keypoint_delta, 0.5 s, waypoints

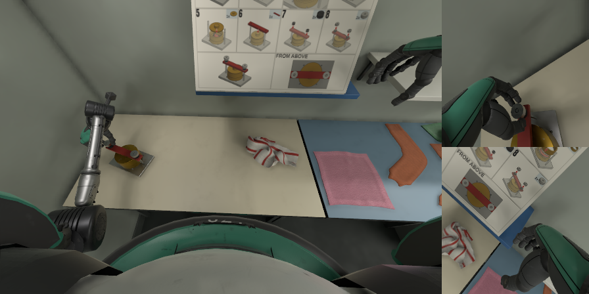R 394 238 325, -1 100 0, -14 0 99, 65, tips 15 7 124, 21 86 126, 4 86 125, -13 87 122, -28 89 109. L -474 538 378, 1 100 2, 100 -1 2, 30, tips 15 -24 124, 24 -69 125, 6 -69 125, -10 -40 63, -21 -39 58. Base. Head 2 55. Camera 1431, 0 83 55, 100 0 0

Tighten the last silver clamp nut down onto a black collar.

R500500500t500500500i500500500m500500500r500501500l500500500 L503500502489500517509499476t500500500m500500500r500500502l500500501 B500500500
